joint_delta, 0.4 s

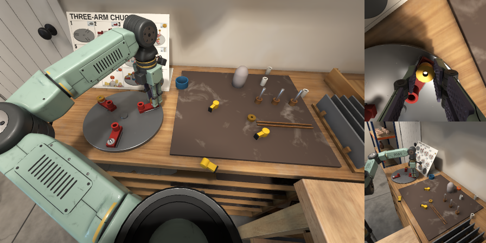R joints -63 99 78 105 78 100 -4, 696 82 915, 0 0 -100, -64 -77 0, 28. Torso joints 613. Camera 232 -4 1337, 63 -4 -78, -6 -100 0

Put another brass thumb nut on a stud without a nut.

R500508507498495491990492
